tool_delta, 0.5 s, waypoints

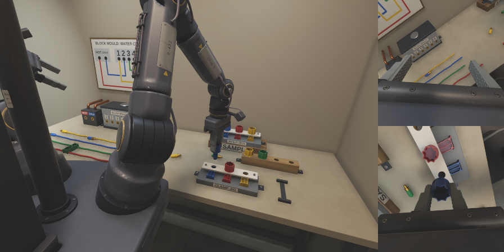R 109 360 673, 0 100 0, -64 0 -77, 33. L -479 124 746, 51 56 65, 55 37 -75, 110. Base. Camera 491, 1 38 92, 100 -2 0

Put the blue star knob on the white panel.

R496504524500500490467 L501500501 B500500500
